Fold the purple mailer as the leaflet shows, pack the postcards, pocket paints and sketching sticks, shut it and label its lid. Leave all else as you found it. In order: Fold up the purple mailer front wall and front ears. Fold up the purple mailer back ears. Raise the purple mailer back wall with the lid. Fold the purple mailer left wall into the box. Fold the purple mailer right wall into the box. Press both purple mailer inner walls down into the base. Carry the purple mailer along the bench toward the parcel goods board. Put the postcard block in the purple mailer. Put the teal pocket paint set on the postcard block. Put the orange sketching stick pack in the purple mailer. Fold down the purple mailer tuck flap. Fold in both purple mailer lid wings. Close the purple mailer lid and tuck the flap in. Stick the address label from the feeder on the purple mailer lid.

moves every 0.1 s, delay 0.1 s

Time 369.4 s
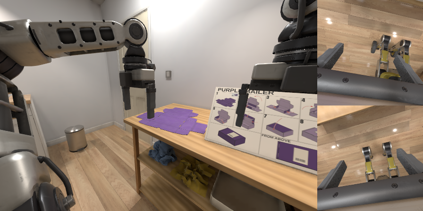C515 R558528297500600500573500432110e574486228 L484529332500600500573500432110e421491302 E543515

hold
R500498500 L500498500
R500493500e500493500 L500493500e500493500
R500486500e500485500 L500486500e500485500
R500480500e500480500 L500480500e500480500
R500475500e499479501 L500476500e501478499
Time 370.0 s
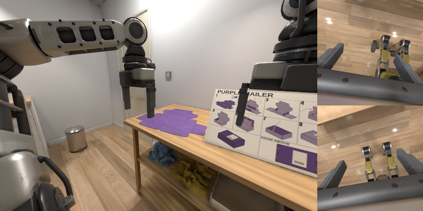C515 R559528297500600500573500432110e574486228 L484529332500600500573500432110e421491302 E543515

R500475500e499479501 L500475500e501478499
R500478500e499479500 L500478500e500479500
R500479500e499479500 L500479500e500479500
R500479500e500479500 L500479500e500479500
R500479500e500479500 L500479500e500479500
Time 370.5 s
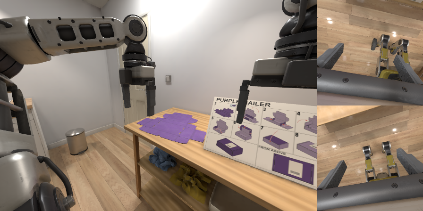C515 R558526297500600500573500432110e573486228 L484527332500600500573500432110e421490301 E543515

R500480500e501479500 L500480500e500480500
R500480500e500479500 L500480500e500479500
R500480500e500479500 L500480500e500479500
R500479500e500479500 L500479500e500479500
R500479500e500479500 L500479500e500480500
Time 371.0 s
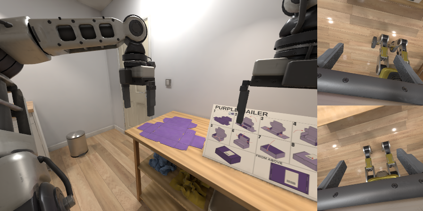C515 R559526297500600500573500432110e573486228 L484527332500600500573500432110e421490301 E543515

R500482500e501480500 L500482500e499481501
R500488500e503482499 L500488500e498484502
Le498491501
hold
hold
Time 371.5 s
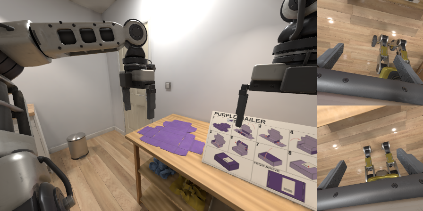C515 R558529297500600500573500432110e574486228 L484530332500600500573500432110e421491302 E543515

hold
hold
E498501
E483508
E454521
E419536
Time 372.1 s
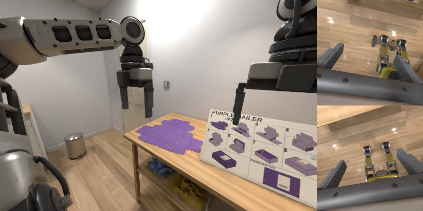C517 R554528300500600500577500436110e574486232 L477529331500600500577500437110e416490297 E539517

E389550
E371558
E369559
E382553
E410541
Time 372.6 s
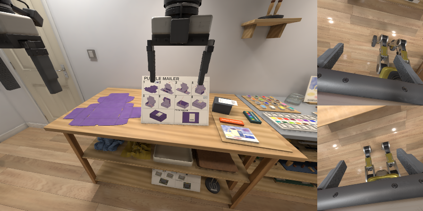C535 R495521319500600500600500500110e554479279 L417522293500600500600500500110e391483228 E500534

E446525
hold
hold
hold
hold
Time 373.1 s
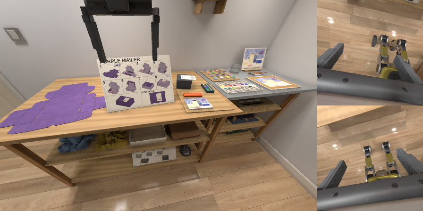C538 R483519318500600500599500514110e546477286 L409520282500600500599500514110e392482214 E492538

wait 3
B500500504
B500500511
B500500519
B500500526
B500500532
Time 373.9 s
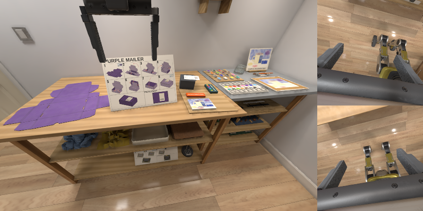C538 R483519318500600500599500514110e546477286 L409520282500600500599500514110e392482214 E492538

R499500500 L499500499 B500500539
B500500546
B500500552
B500500557
B500500562
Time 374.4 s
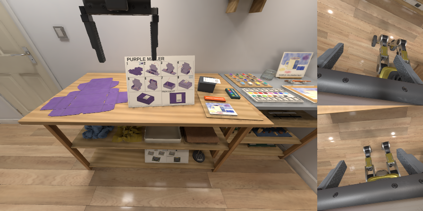C538 R483519318500600500599500514110e546477286 L409520282500600500599500514110e392482214 E492538

B500500567
B500500572
B500500576
R499500499 B500500578
B500500581
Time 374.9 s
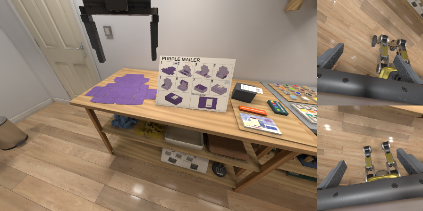C538 R482519318500600500599500514110e546477286 L409520282500600500599500514110e392482214 E492538

L500500499 B500500583
B500500584
B500500584
B500500585
B500500584
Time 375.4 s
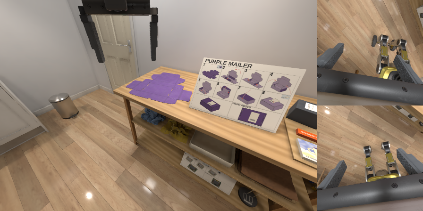C538 R482519318500600500599500514110e546477286 L409520282500600500599500514110e392482213 E492538

B500500583
B500500581
B500500578
B500500575
B500500571
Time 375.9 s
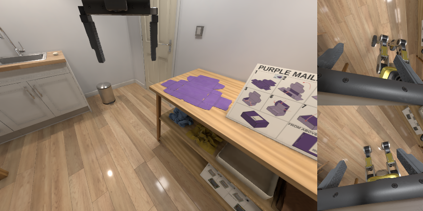C538 R482519318500600500599500514110e546477286 L409520282500600500599500514110e392482214 E492538

B500500567
B500500562
R501500500 B500500557
L500500501 B500500551
B500500545
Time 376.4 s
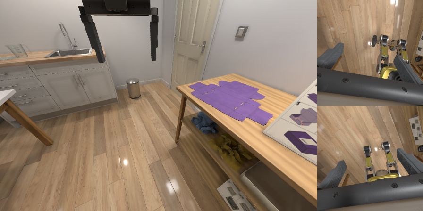C538 R483519318500600500599500514110e546477286 L409520282500600500599500514110e392482214 E492538

B500500539
B500500532
L501500500 B500500525
R501500501 B500500517
L501500501 B500500510
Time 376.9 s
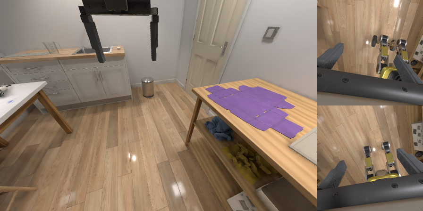C538 R483519318500600500599500514110e546477286 L409520282500600500599500514110e392482214 E492538

B501500504
B506500500
B513500499
B522500500
B531500500
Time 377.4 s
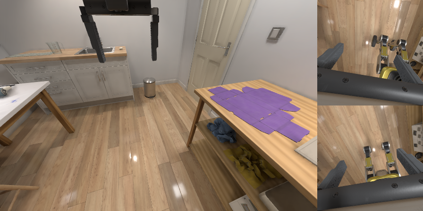C538 R483519318500600500599500514110e546477287 L409520282500600500599500514110e392482214 E492538

B539500500
B546500500
L500500501 B553500500
B558500500
B562500500
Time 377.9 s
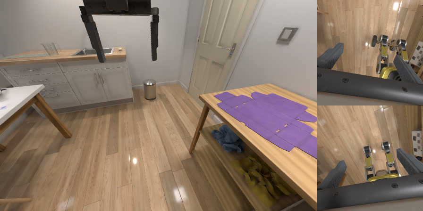C538 R483519318500600500599500514110e546477287 L409520282500600500599500514110e392482214 E492538

B566500500
B569500500
B570500500
B571500499
B570500499
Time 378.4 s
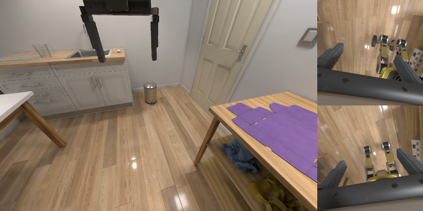C538 R483519318500600500599500514110e546477287 L409520282500600500599500514110e392482214 E492538

B569500500
B566500500
B562500500
B557500500
B552500500
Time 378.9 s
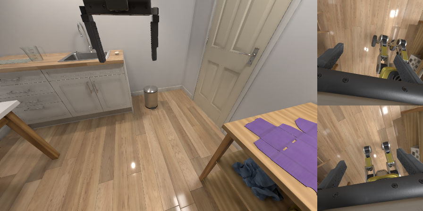C538 R483519318500600500599500514110e546477286 L409520282500600500599500514110e392482214 E492538

B546500500
B539500500
B531500500
B522500499
B513500500
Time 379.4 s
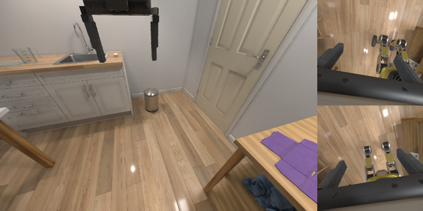C538 R483519318500600500599500514110e546477286 L409520282500600500599500514110e392482214 E492538

B506500500
B502500497
B501500491
B503500484
B506500477
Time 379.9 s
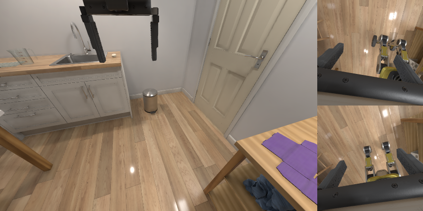C538 R483519318500600500599500514110e546477287 L409520282500600500599500514110e392482214 E492538

R501500501 B507500470
B508500464
L501500500 B510499458
B511499453
B512499447
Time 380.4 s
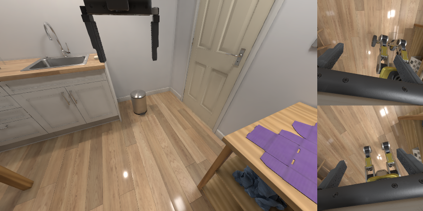C538 R483519318500600500599500514110e547477286 L409520282500600500599500514110e392482214 E492538

R501500500 L500500501 B513500442
B514500437
B515499433
B516499429
B517499425
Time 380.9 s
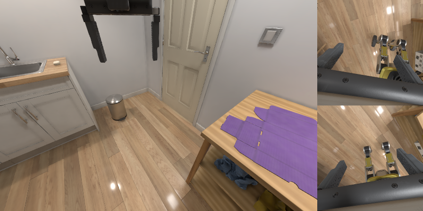C538 R483519318500600500599500514110e547477286 L409520282500600500599500514110e392482214 E492538

B517499422
B518498420
R501500500 B518498418
B519498416
L501500500 B519499415
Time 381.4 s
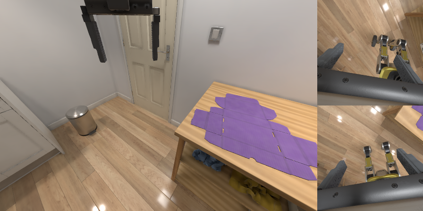C538 R483519318500600500599500514110e547477287 L409520282500600500599500514110e392482214 E492538

B519499414
B519499415
B519498415
B518498416
B518498418
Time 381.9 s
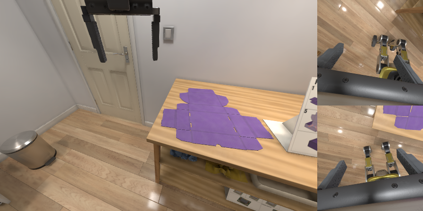C538 R483519318500600500599500514110e547477286 L409520282500600500599500514110e393482214 E492538

B518499421
B517499423
B516499426
B516499430
B515499434
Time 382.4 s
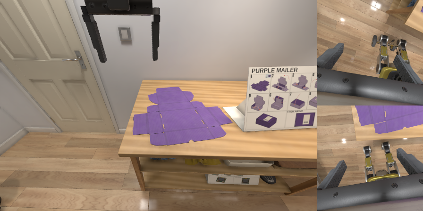C538 R483519318500600500599500514110e547477287 L409520282500600500599500514110e392482214 E492538

L499500500 B514499439
B512499443
B511500449
B510500454
R499500500 B509500460
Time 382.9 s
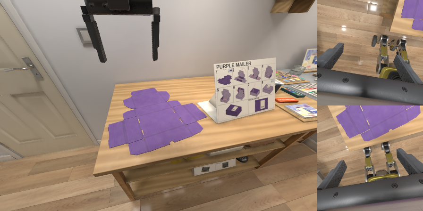C538 R483519318500600500599500514110e547477287 L409520282500600500599500514110e392482214 E492538

R499500500 B508500466
L500500499 B506500473
B505500479
B503500486
R499500499 L500500499 B502500492
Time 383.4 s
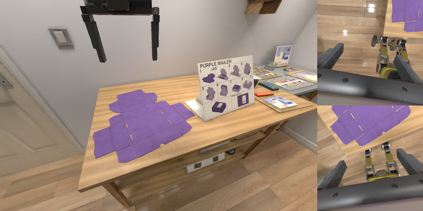C538 R483519318500600500599500514110e547477286 L409520282500600500599500514110e392482214 E492538

hold
hold
hold
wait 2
L499501501
L498502502501501500500
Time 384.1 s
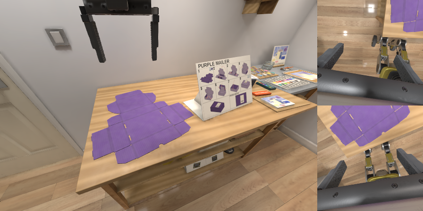C538 R483519318500600500599500514110e546477286 L409520282500600500599500514110e392482214 E492538

L495503504503501501500
L493505506504502501500e499501496
L490507509506503501500e500501495
L488508511507503502500e498503494
L485510513508504503500e497505494
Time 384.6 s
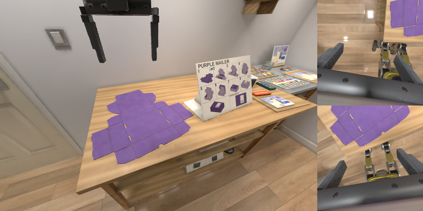C538 R483519318500600500599500514110e546477287 L405524286498600509600501510110e391484212 E492538

L482511515510506503500e496506493
L480512517511507504500e495508492
L478513518512508506500e495508492
L477514519513510507500e495509491
L477514519513512508500e494510490
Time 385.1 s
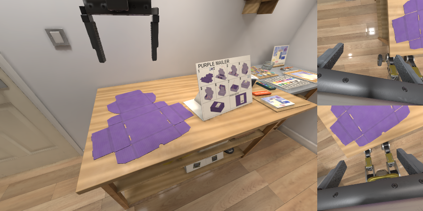C538 R483519318500600500599500514110e546477286 L394530295493595530600509496110e389488208 E492538

L476514520514513510500e494511490
L477514520514514511500e494512490
L479514520515516513500e494514490
L483513521515519514500e493515490
L487513521515521515500e493515491
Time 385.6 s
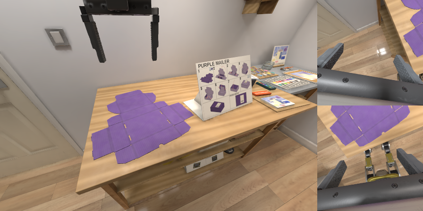C538 R483519318500600500599500514110e546477287 L382538306486581557590534473110e385494203 E492538

L492513520516522517500e493516491
L499511519517523518500e493517491
L507510519518525519500e493518493
L511509520519526521500e491521496
L512507521520525523500e489524501
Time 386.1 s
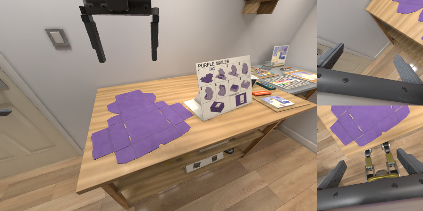C538 R483519318500600500599500514110e546477287 L383544317495555584555571457110e381504200 E492538

L509507522520523524500e488524506
L506509522518521523500e487525511
L505513520515519522500e488525514
L507518518514518522500
L513524515512518522500e490527517
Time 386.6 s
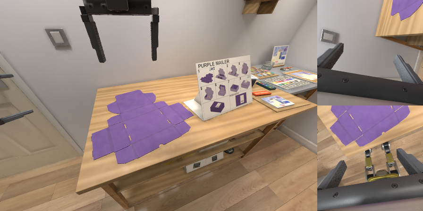C538 R483519318500600500599500514110e546477286 L387550328513527595503596472110e374517206 E492538

L520529511511520522500e491528517
L527533507511523523500e492529518
L533535503512525523500e494528518
L540530501514527524500e496528520
L547524501518530526500e498530522
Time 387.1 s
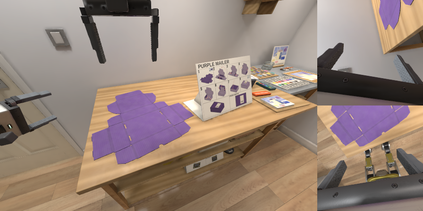C538 R483519318500600500599500513110e547477287 L403567332545518588457590504110e371533216 E492538

L553513502524533529500e498528527
L557505501529534531500e501524532
L558501500532536532500e503519536
L555505497532537532500e506517540
L550510495532537532500e508511542
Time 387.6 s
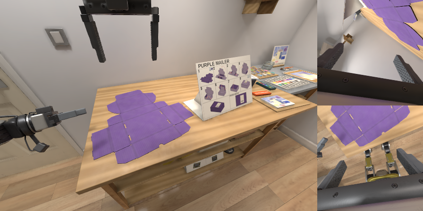C538 R483519318500600500599500514110e546477286 L432572331583517553445536576110e372546234 E492538

L542514493531536531500e509503541
L534517493529535531500e510497539
L524518495526535530500e512494538
L515518497524534530500e514490538
L506517500522532530500e514485534
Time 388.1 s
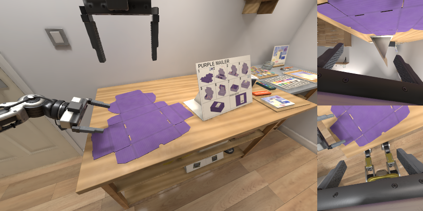C538 R483519318500600500599500514110e546477286 L449580328586551510506471596110e378544255 E492538

L498515504520530529500e515482532
L491511507517529528500e516483529
L486506509515527527500e516482526
L483502511513524526500e514480522
L481498512510521525500e515480519
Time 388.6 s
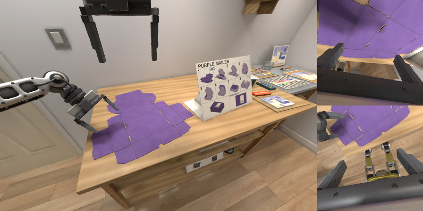C538 R483520318500600500599500514110e547477287 L444586332550586495568464564110e386535270 E492538

L480494513508518523500e515480517
L481491513507515521500
L482489512506513519500
L484489510505511516500
L486490509503509514500
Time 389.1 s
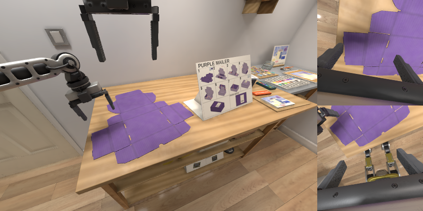C538 R483519318500600500599500514110e546477286 L434580339513599498592488538110e393525276 E492538

L488490507502506511500
L492492505502505508500
L495495503501503505500
hold
hold
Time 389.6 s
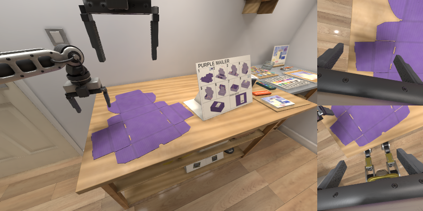C538 R483519318500600500599500514110e546477286 L430577341500600500595500530110e395522278 E492538

R502502501500500500488 L500501500501500500488
R514513507500501500500 L499503500
R527526515500502500476 L500506500500500500488
R535533519500503500500 L501508500
R536534519500503500486e533508509 L501508500500500500486
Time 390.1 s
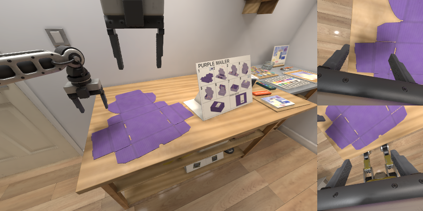C538 R492528323500600500599500511086e556480290 L430579341500600500595500530086e395523278 E492538

R536535519500503500500e531509507 L499508500
R537537520500503500487e530512507 L500509500500500500487
R537538521500503500500e529515508 L500509500
R537538520500502500486e527516507 L500508500500500500486
R536538519500502500500e525517506 L499509500
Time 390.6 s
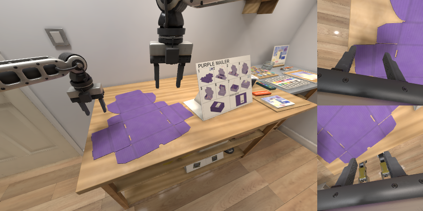C538 R512549334500600500600500506045e572487294 L430583341500600500595500530045e395525278 E492538

R535538519500503500488e523518506 L500509500500500500488
R534538518500503500500e523523508 L500508500
R532538517500503499489e523527509 L500508500500500500489
R530537516500503500500 L500507500
R527536515500502500490e518527507 L500507500500500500490
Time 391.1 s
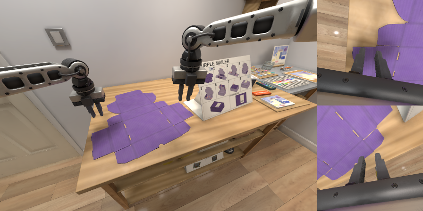C538 R530569343500600499600500501022e584499298 L430588341500600500595500530022e395527278 E492538

R524535513501502500500e514525506 L500507500
R521533511501502500495 L500506500500500500495
R516530509500502500500 L500505500
R512528507500502500495e507522505 L500505500500500500495
R508525505e506520504 L500504500
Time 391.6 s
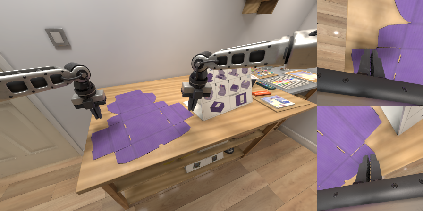C538 R540587349500600500600500497000e590511300 L430591341500600500595500530000e395528279 E492538

R505520502500501500500 L500503500
R502510501
hold
R500500500
hold
R500502500 L500502500
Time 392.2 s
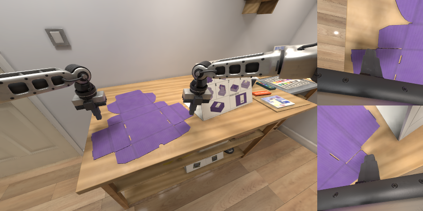C538 R542592349500600500600500496000e591515301 L430592341500600500595500530000e395528279 E492538

R499512501 L501512500
R499523501 L502523500
R499528501 L503529501
R499528501 L503528501
R499522501 L502521500
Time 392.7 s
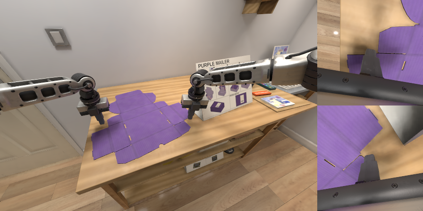C538 R541603350500600500600500496000e589520303 L431603342500600500595500530000e396534280 E492538

R499514501 L502514499
R497506501 L503506499
R496502499 L504502499
R497501491 L505501502
R499501480500500500500e512502494 L504501505
